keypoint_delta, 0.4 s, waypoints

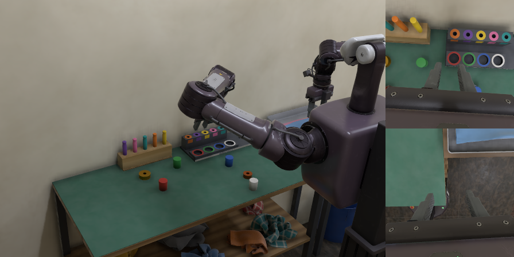R 537 847 1685, 0 100 0, 82 0 58, 60. L 61 864 1576, -23 88 41, 87 0 49, 30. Base. Camera 1038, 2 49 87, 100 -4 0

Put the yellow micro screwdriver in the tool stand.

R499500500 L395531515480486517489486520 B500500500
